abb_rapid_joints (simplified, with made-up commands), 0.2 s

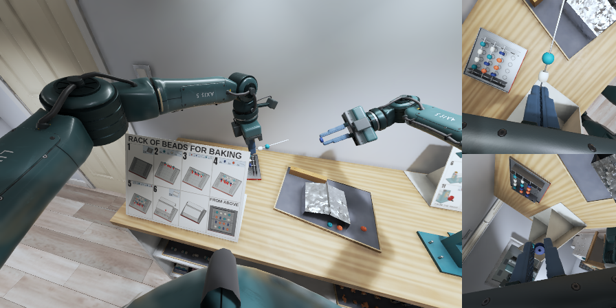R joints 85 57 -93 54 -30 83 40, 552 -337 250, 9 84 -53, -74 -30 -60, 17. L joints 99 -2 -102 59 -71 73 -23, 534 -90 228, 4 -21 -98, -99 -16 0, 1. Torso joints 489. Base. Camera 114 -4 575, 75 -3 -66, -4 -100 0
T_ROB_R: MoveAbsJ [85.3,56.8,-92.9,54.2,-29.9,83.1,40.5], v10, fine, tool0;
T_ROB_R: g_MoveTo 16.9;
T_ROB_L: MoveAbsJ [98.9,-1.7,-102.2,59.1,-71.4,72.7,-22.7], v10, fine, tool0;
T_ROB_L: g_MoveTo 0.9;
Set_torso [488.7];
Set_base [0.0,0.0,0.0];

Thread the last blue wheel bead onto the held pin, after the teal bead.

T_ROB_R: MoveAbsJ [82.0,53.6,-89.8,52.3,-25.8,85.9,33.2], v200, fine, tool0;
T_ROB_R: g_MoveTo 14.1;
T_ROB_L: MoveAbsJ [98.8,-1.8,-102.2,59.1,-71.4,72.6,-22.7], v10, fine, tool0;
T_ROB_L: g_MoveTo 0.0;
Set_base [0.0,0.1,0.0];
